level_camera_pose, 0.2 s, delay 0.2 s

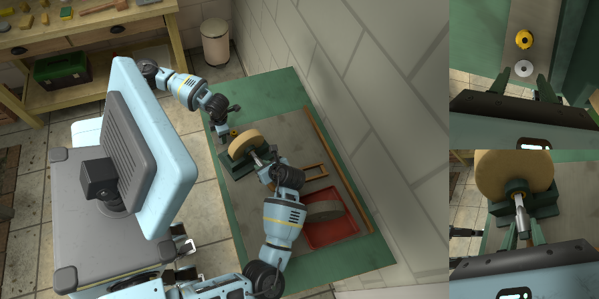R 81 947 452, -35 74 57, 85 0 53, 27. L -75 1007 629, 1 100 0, 33 0 -94, 55. Base. Camera 1922, -5 87 48, 100 6 0
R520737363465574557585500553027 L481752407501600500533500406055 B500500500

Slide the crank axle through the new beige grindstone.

R520737364465574557585500553000 L481753407
